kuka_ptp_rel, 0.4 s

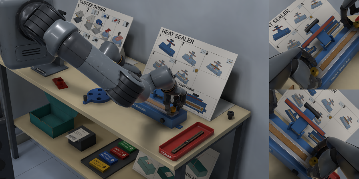R joints 40 46 -72 91 27 -38 48, 592 -116 72, 0 -2 -100, 90 44 -1, 36, tips 17 20 123, 26 73 125, 6 73 124, -13 40 67. L joints 13 32 -54 104 -6 -68 73, 505 96 76, 1 -3 -100, -99 -12 -1, 36, tips 17 -21 123, 26 -73 125, 6 -73 125, -13 -40 67. Torso joints 776. Base. Camera -170 -1378 1001, 37 79 -50, 91 -41 2

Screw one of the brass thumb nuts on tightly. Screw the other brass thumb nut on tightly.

R: PTP_REL {A1 16.25, A2 3.13, A3 -14.90, A4 -3.57, A5 45.64, A6 13.64, A7 -49.15}
R: GRIP(36.1)
L: PTP_REL {A1 0.57, A2 -12.00, A3 2.55, A4 -7.65, A5 -7.58, A6 -17.90, A7 18.50}
L: GRIP(36.1)
